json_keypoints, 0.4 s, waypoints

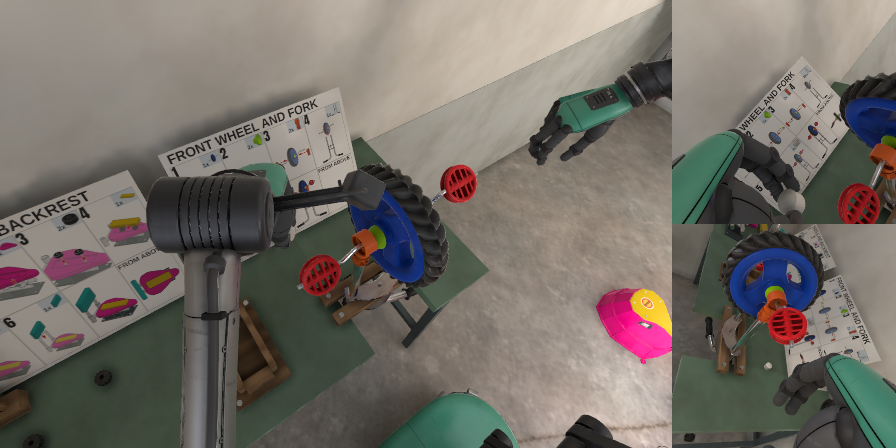R 463 -333 321, 2 0 -100, 49 87 1, 36, tips 15 21 124, 24 73 125, 6 72 125, -10 40 66, -21 39 60. L 544 193 412, -6 -11 -99, -90 44 1, 13, tips 14 -32 124, 24 -60 125, 6 -60 125, -10 -43 56, -22 -42 51. Base. Camera 321 294 804, 42 -35 -84, -57 -82 5
{"right": {"points": [461.0, -333.1, 441.2, 449.8, -357.1, 320.9, 477.1, -308.1, 321.7], "thumb": [15.2, 21.3, 124.2], "index": [23.6, 72.5, 125.2], "middle": [6.3, 72.3, 124.8], "ring": [-9.8, 40.2, 65.9], "little": [-21.3, 38.8, 60.1]}, "left": {"points": [551.6, 205.8, 530.6, 529.6, 199.7, 411.7, 559.2, 185.3, 411.5], "thumb": [14.3, -31.9, 123.8], "index": [24.3, -60.2, 125.1], "middle": [6.4, -59.5, 125.3], "ring": [-10.0, -43.2, 55.8], "little": [-21.7, -41.6, 51.1]}, "base": [0.0, 0.0, 0.000]}

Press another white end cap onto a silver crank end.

{"right": {"points": [460.9, -332.6, 441.3, 449.4, -356.2, 320.9, 476.9, -307.4, 321.7], "thumb": [15.3, 20.3, 124.2], "index": [23.6, 73.0, 124.9], "middle": [6.3, 72.3, 124.6], "ring": [-9.9, 40.3, 65.6], "little": [-21.1, 38.8, 60.2]}, "left": {"points": [551.8, 204.8, 530.6, 535.5, 196.8, 411.6, 553.8, 187.9, 411.4], "thumb": [15.5, -51.0, 117.0], "index": [21.6, -50.7, 122.1], "middle": [5.8, -49.6, 121.1], "ring": [-10.2, -43.5, 55.5], "little": [-21.0, -40.8, 52.1]}, "base": [18.0, 0.0, 0.000]}
